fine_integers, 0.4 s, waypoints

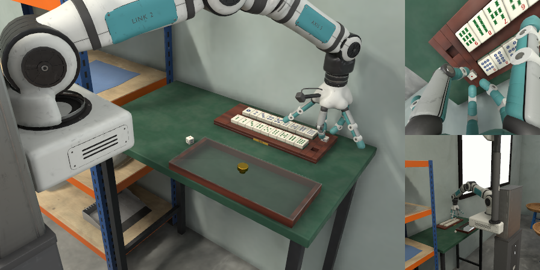R 733 -242 47, 0 0 -100, 100 7 0, 30, tips 0 -23 147, 110 -36 131, 13 19 147, -14 18 147, -113 -37 129. Base. Camera -209 -632 612, 63 58 -52, 68 -73 1
73293,-24216,4741,21454,22910,-1,2993,0,-2297,14719,11050,-3595,13141,1346,1877,14687,-1356,1836,14662,-11268,-3668,12929,0,0,0

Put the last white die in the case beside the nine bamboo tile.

63631,-13383,7435,22335,21947,-244,3030,0,-2309,14719,11350,-3688,12842,1330,1879,14683,-1361,1868,14665,-11225,-3659,12978,-2,-2,0
